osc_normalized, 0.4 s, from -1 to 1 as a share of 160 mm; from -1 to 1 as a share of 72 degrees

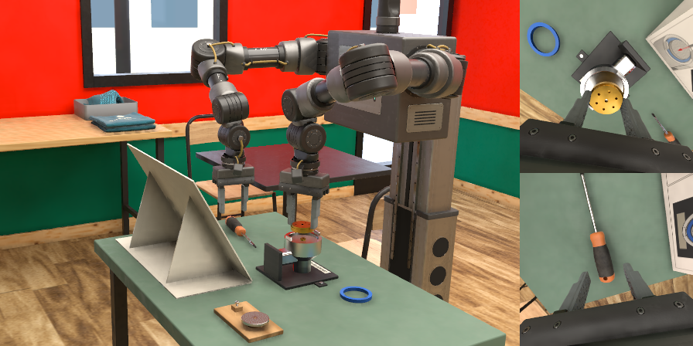R 447 -133 68, 0 0 -100, 100 -6 0, 56. L 419 212 131, 0 0 -100, 57 -82 0, 49. Base. Camera 1201 1531 642, -44 -86 -25, -90 44 2

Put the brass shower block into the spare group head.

[0.000, 0.000, 0.000, 0.000, 0.000, 0.000, -0.01, 0.011, 0.016, 0.000, -0.001, 0.002, 0.009, 0.26, 0.000, 0.000, 0.000]
